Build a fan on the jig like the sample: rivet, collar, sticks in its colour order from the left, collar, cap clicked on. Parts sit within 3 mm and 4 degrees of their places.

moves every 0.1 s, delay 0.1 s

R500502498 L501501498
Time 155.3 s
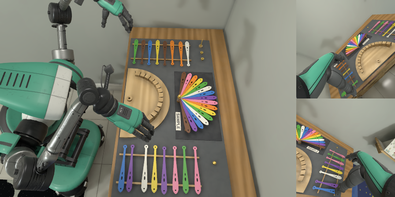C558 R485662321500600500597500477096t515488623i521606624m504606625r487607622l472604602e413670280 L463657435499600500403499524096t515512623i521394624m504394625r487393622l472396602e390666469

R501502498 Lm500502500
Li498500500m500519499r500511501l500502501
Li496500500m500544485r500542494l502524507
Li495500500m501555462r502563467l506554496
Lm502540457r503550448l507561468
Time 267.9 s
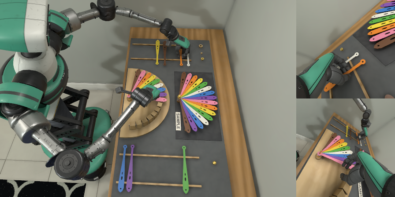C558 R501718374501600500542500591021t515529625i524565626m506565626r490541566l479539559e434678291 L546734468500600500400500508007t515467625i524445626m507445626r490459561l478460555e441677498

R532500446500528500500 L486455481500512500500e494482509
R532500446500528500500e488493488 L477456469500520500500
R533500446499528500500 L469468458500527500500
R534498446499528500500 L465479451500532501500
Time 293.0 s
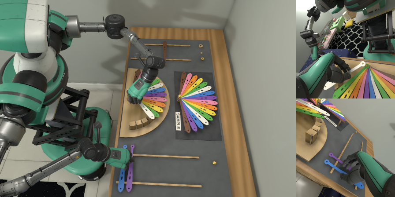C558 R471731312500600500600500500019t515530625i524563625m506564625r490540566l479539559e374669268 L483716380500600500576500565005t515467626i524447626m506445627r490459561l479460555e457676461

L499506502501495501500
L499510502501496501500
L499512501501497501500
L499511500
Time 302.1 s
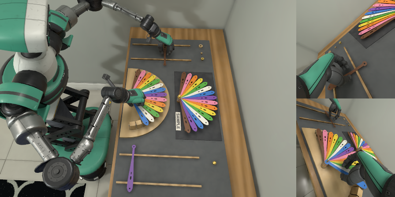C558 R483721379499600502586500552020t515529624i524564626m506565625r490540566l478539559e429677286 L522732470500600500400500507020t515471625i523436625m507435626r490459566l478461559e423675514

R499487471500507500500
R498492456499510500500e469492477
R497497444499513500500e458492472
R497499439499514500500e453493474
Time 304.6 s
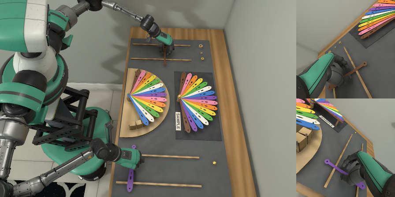C558 R481734312500600500600500498020t515529624i524564626m506565625r490540566l478539559e385672268 L522732470500600500400500507020t515471625i523436625m507435626r490459566l478461559e423675514

R500509500t500503500i500496499m500498500
Rt500505500i500494499m500496500
Ri500494500m500496500
Rt500505500m500496500
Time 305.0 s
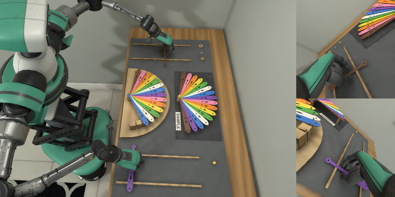C558 R481736312500600500600500498015t514531625i524560625m506562625r490540566l478539559e386672268 L521732470501600500400501507020t515471625i523436625m507435626r490459566l478461559e423675514

R500502500t501506500i500496500m500496500
Ri500494500m500496500
Rt501508499m500495500
Rt501504499i499497500m500495500
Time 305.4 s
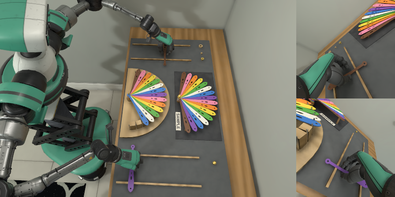C558 R481736312500600500600500498009t514532625i524555626m506558625r490540566l478539559e386672268 L521732470501600500400501507020t515471625i523436625m507435626r490459566l478461559e423675514

Rt501506498i499497499m500500499
Rt501509498m500499499r500500498l501500499
Rm500500499r500500497l501500498
Rm500499500l501500497
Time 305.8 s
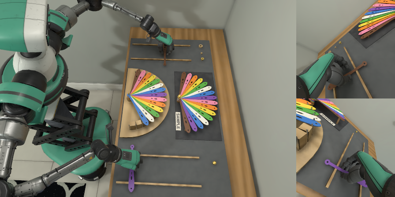C558 R481736312500600500600500498008t514532625i524554626m506557625r490540565l479539559e386672268 L521732470500600500400500507020t515471625i523436625m507435626r490459566l478461559e423675514

Ri499497499m500498499r500500497
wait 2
Rr500501498l500501499
R501500500
R501491502
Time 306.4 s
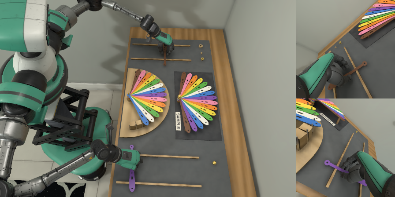C558 R481736312500600500600500498007t514533625i524554626m507557625r490541561l479540555e386672268 L521732470501600500400501507020t515471625i523436625m507435626r490459566l478461559e423675514

R501479508500498500500
R499464522500496500500
R498456538500493500500
R499458551500491500500
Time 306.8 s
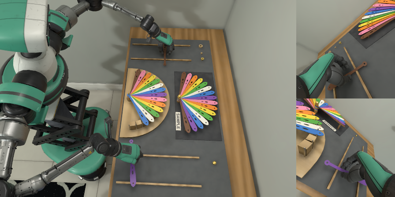C558 R481724321500600500600500503007t514534625i524554626m507557625r490541561l479540555e388672268 L521732470501600500400500507020t515471625i523436625m507435626r490459566l478461559e423675514

R499467559500490500500e540500507
R499481563500490500500e546500511
R499491563500489500500e548501515
R499498564500489500500e550503519
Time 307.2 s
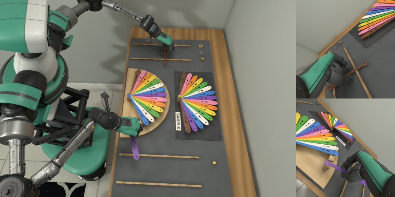C558 R481714346500600500598500517007t514534625i524554626m507557625r490541561l479540555e406672272 L522732470501600500400501507020t515471625i523436625m507435626r490459566l478461559e423674514

R498500563500489500500e550504523
R499500560501490500500e547504527
R499499554501491500500e541502528
R499500541501493500500
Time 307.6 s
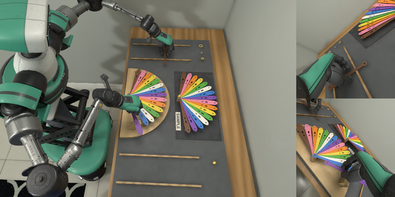C558 R481714370500600500595500531007t514534625i524554626m507557625r490541561l479540555e425673283 L522732470500600500400500507020t515471625i523436625m507435626r490459566l478461559e423675514

R499500526500495499500
R500500512
hold
hold
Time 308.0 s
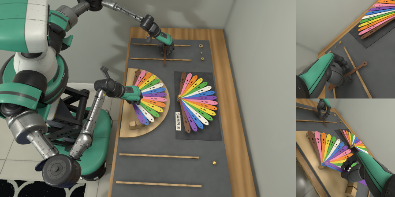C558 R480714377500600499594500535007t514534625i524554626m507557625r490541561l479540555e431674287 L522732470500600500400500507020t515471625i523436625m507435626r490459566l478461559e423675514

hold
hold
R499499500501501500500
R499500500501503501500
R499502500501506501500
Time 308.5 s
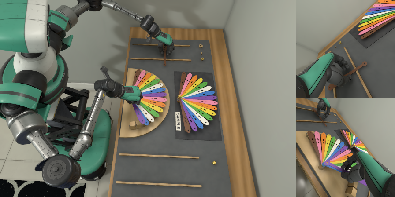C558 R480714377500600500594499534007t514534625i524554626m507557625r490541561l479540555e430674287 L522732470500600500400500507020t515471625i523436625m507435626r490459566l478461559e423675514

R499505500501507500500
R498509501501506500500
R499511501501504500500
R499511500
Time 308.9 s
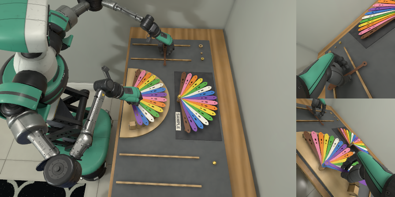C558 R480717378500600502597500526007t514534625i524554626m507557625r490541561l479540555e431676288 L521732470500600500400500507020t515471625i523436625m507435626r490459566l478461559e423675514

R500509500500501500500
R500506500
hold
hold
